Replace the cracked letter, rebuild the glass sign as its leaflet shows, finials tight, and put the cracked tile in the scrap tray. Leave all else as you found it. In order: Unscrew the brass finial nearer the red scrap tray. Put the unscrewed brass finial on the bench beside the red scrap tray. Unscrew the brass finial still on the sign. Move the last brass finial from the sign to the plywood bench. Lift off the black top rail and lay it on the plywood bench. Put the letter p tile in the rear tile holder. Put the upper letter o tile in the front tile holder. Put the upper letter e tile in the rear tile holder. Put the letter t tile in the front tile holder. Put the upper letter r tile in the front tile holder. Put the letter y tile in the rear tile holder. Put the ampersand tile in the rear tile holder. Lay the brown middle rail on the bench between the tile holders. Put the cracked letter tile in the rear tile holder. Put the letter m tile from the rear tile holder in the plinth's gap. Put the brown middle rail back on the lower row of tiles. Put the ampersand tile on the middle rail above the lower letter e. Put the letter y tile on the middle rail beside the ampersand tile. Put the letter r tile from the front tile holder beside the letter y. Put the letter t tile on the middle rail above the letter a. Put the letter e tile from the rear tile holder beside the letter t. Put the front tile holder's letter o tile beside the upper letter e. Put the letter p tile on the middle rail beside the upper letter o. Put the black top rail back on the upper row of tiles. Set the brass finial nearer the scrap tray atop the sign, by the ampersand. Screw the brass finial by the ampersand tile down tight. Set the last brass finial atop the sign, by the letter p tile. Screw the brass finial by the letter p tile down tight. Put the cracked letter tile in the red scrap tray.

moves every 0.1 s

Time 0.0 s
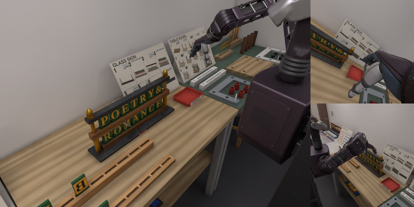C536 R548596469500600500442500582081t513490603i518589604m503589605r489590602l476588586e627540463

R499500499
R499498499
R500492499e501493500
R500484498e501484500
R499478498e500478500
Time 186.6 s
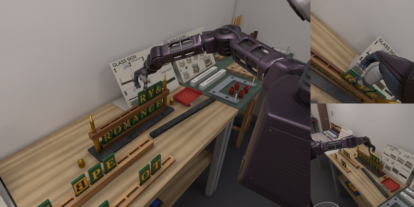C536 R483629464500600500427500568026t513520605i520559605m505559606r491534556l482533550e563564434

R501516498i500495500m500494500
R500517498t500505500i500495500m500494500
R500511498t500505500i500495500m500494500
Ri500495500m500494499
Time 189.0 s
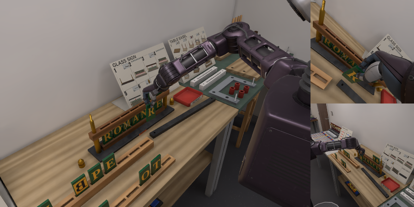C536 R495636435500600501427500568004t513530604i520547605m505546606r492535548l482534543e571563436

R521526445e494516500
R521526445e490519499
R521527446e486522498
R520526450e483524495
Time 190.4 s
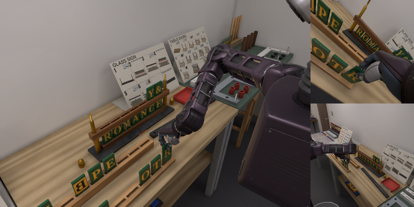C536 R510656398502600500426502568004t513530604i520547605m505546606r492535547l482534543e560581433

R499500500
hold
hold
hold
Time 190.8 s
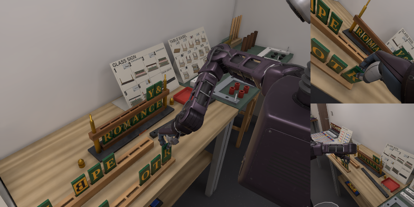C536 R509656399502600500426502568004t513530604i520547605m505546606r492535547l482534543e560581433

R500501498503498501500
R500503497505496502500
R500503497505496502500t500511497m500494497r500501499l500501500
R500503498504497501500
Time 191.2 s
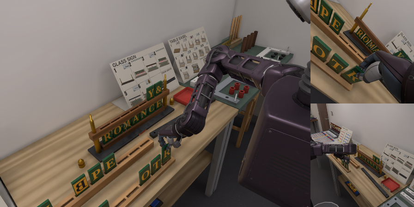C536 R509657398499600505424497565004t513530604i520547605m505546606r492535547l482535543e559582432

hold
hold
hold
R501500499
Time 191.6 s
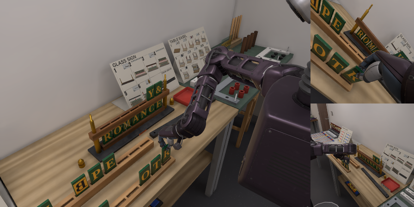C536 R509657398499600506423495563004t513530605i520547605m505546606r492536547l481535543e559583432

R500502499500500499500
R500505498
R500508498e497503498
R500510499e497503498
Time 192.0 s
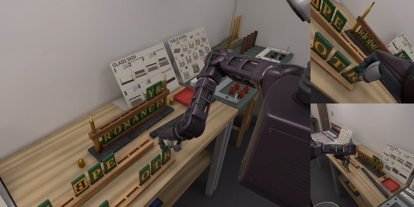C536 R509660398500600506423496563004t513530605i520547605m505546606r492536547l481535543e558584431

R500510499
hold
hold
R500501499
hold
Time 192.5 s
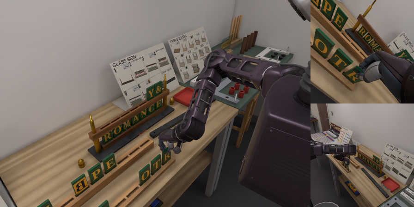C536 R509662398500600506423496563003t513530605i520546605m505546605r492536547l481535543e558585431

hold
Rt500506498i500497499m500497498
Rt499500500i500499500m500499500
Rt500498500i500502500m500502500
Rt500496500i500504500m500504500
Rt500491500i501511500m500512500r500500501l500500501
Rt500489500i500512500m500513500r500498505l501498504
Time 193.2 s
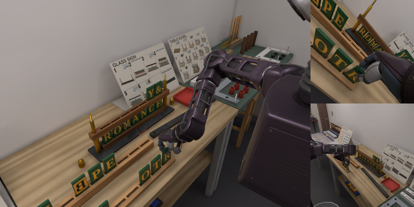C536 R509662398500600506423496563013t512525605i520551605m506551605r492536547l481535543e558585431

Rt500493500i500509500m500509500r500499504l500499503
Rr500498504l501498504
Ri500501500r500499504l500500503
hold
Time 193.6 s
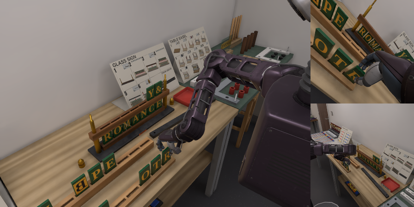C536 R509662398500600506423496563029t512518605i520560605m506560605r492534552l482533547e558585431

Rr500501503l500500501
Rr500500501l500500501
Rr500500501
R500499499
R500492499l501499501
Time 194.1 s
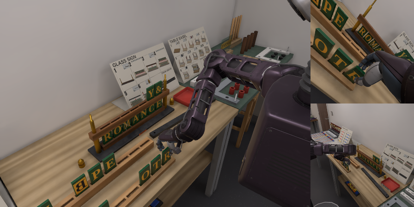C536 R509662398500600506423496563029t512518605i520560605m506560605r492534555l482533549e558585431

R500481499
R498470506e507477506
R496464518e515469509
R494464531499501500500e524465511
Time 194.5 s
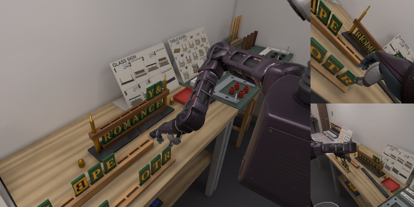C536 R508652402500600506423496563029t512518605i520560605m506560605r492533555l482532550e561577433

R491466542
R489468550499501500500
R488472553499501500500
R488475555499502500500
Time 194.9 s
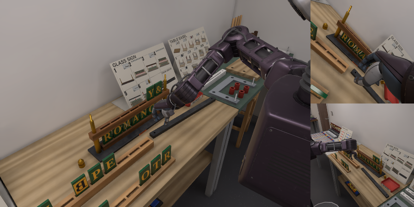C536 R504639421500600504424497565029t512518605i520560605m506560605r492533555l482532550e573565437

R488478555499502500500
R487479556499501500500e513494501
R487481557499501500500e509498501
R487484558499502500500e501499500
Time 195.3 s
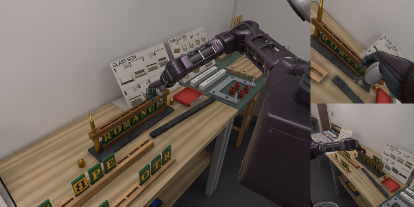C536 R499631445501600502425499566029t512518605i520560605m506560605r492533555l482532550e579562438

R488487558499502500500e492499499
R488491553e486501498
R489495547500501501500e483505498
R492499537e485508498
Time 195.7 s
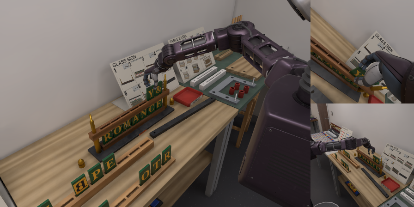C536 R494627467500600500426500568029t512518605i520560605m506560605r492533555l482532550e574562437

R495503524500500500500e487508498
R497504513
hold
hold
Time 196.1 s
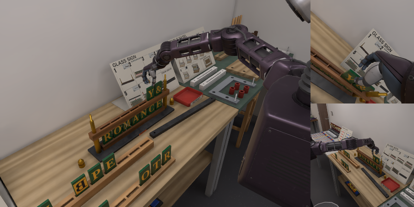C536 R492628475500600499426501568029t512518605i520560605m506560605r492533555l482532550e570565436

hold
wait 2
R500500498
hold
R501500497
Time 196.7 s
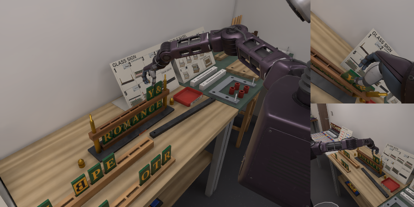C536 R492628475500600500427500568029t512518605i520560605m506560605r492533555l482532550e570565436

hold
hold
hold
R500504499501501500500t500507500i500494500m500494500
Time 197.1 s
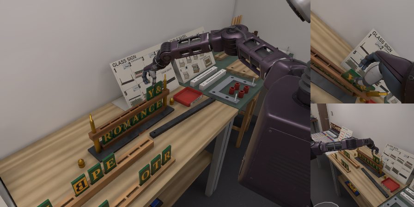C536 R493628474500600500427500568029t512518605i520560605m506560605r492533555l482532550e570565436

R500510499
R500515499t500507500i500494500m500494500
R500517498t500506500i500494500m500494500
R500511498t500506500i500494500m500494500
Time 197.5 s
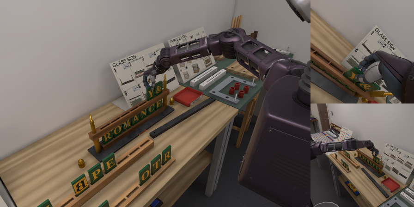C536 R492635474500600500427500568012t513527605i520552606m506552606r492533555l482532550e569568436

Rt500506500i500494500m500494500
Rt500507500i500494500m500494500
Rt500504500i500494500m500494500
Rt500505498i499498499m500498499
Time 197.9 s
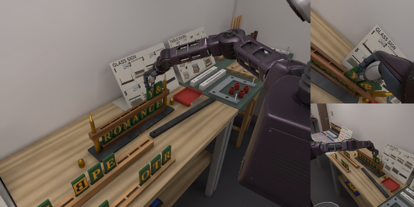C536 R492635474500600500427500568005t512529606i521547607m506547607r492533555l482532550e569568436

Rt501510496i499497498m499497497r500500499l500500499
Rt502515494i498496497m499496496r500500497l500500498
Ri499495498m499495497
Rt501512496i499494498m500494497l501500498
Rr500500498l501500498
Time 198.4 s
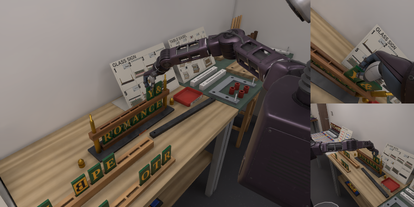C536 R492635474500600500427500568004t513532605i520548606m506548605r492533553l483533548e569568436

Rr500500498
hold
Rr500500498l500500498
R501498499
hold
Rr500501498l500501499
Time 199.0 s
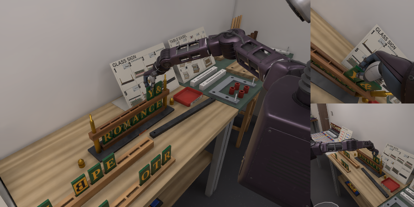C536 R493635475500600500427500568004t513531605i521548606m506548605r492533550l483533545e569568436

hold
hold
R500490498
R500482497r499501499l500501499
R499479494
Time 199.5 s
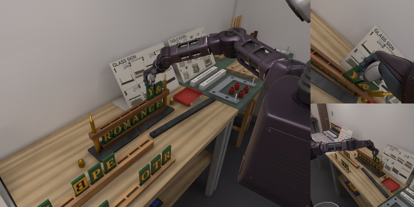C536 R493632475500600500427500568004t513531605i521547606m506548605r492534548l482534544e570567436

R497481488
R491488474
R485495459e494489497
R482503448e487492496
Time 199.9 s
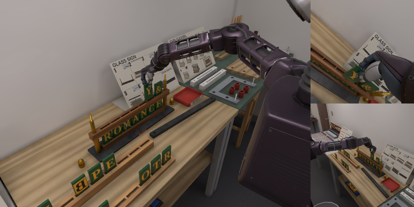C536 R489627465500600500427500568004t513531605i521547606m506548605r491535547l482535543e570563436

R480507443e481494494
R481512443
R480514443
R481516444
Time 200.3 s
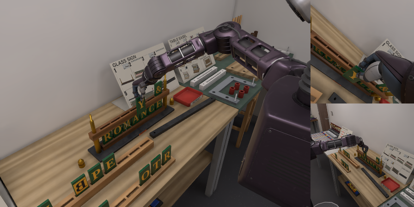C536 R481631443500600501427500568004t513531605i521547606m506548605r491535547l482535543e561562433

R481516444e468508487
R481517444e466508484
R481518444500499500500e466511482
R481520445e465515479
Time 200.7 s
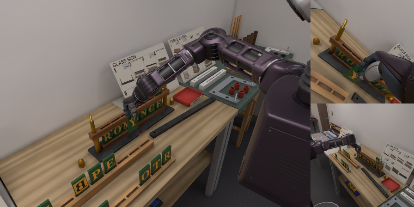C536 R473639420500600501427500568004t513531605i521547606m506548605r491535547l482535543e548566427

R482521447e465516476
R484520453
R487518460
R491514472
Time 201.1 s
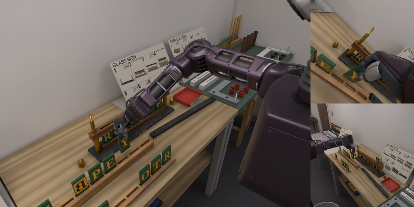C536 R467647401501600501427500568004t513531605i521547606m506548605r491535547l482535543e536572417

R494510482
R497505491
hold
hold
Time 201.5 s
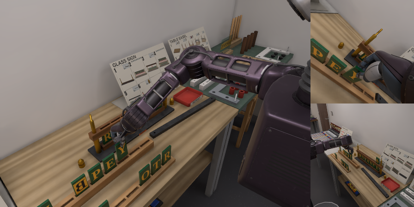C536 R465650397500600501427500568004t513531605i521547606m506548605r491535547l482535543e533575414

R501499498
hold
hold
R501500497501502502500t502511496i498493497r500501499
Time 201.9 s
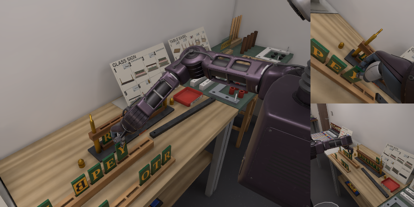C536 R465650397500600501427500568004t513531605i521547606m506548605r491535547l482535543e533575414

R502502497502502503500
R502505497
R501507498
R501508499
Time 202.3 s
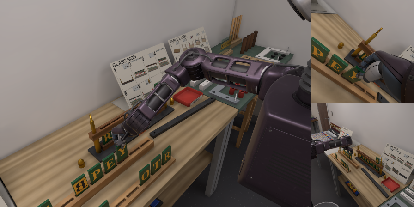C536 R465652396498600502428497569004t513531605i520547605m506547605r492536547l482535543e533577414

R501508499
R500507499e497503497
R500507499
R500507499
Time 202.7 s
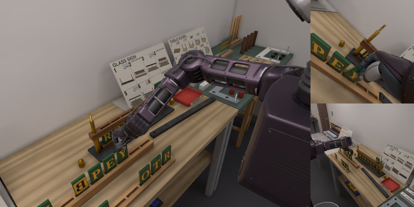C536 R465656396498600502428497569004t513531605i520547605m506547605r492536547l482535543e532579413

R501505498
R501502498
hold
hold
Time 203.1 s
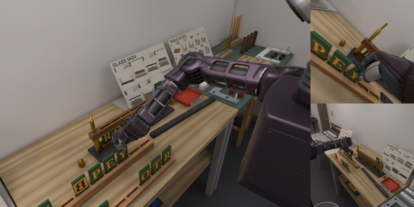C536 R465657396498600502428497569003t513531605i520547605m506547605r492536547l482535543e532580413

Rt502509498i499496499m499496499
Rt501503499i500499499m500499499
Rt500499500i500501500m500501500
Rt500497500i500503500m500503500
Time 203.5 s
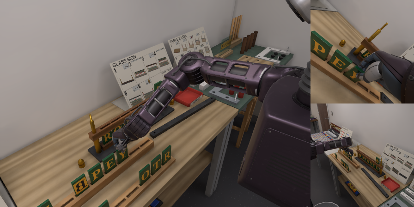C536 R466657396498600502428497569006t513529605i520548605m506548605r492536547l482535543e532580413

Rt500495500i500505500m500505500
Rt500488499i500512500m500512500r500500503l500499501
Rt500490500i500510500m500510500r500499503l500499504
Rt500494500m500506500r500498506
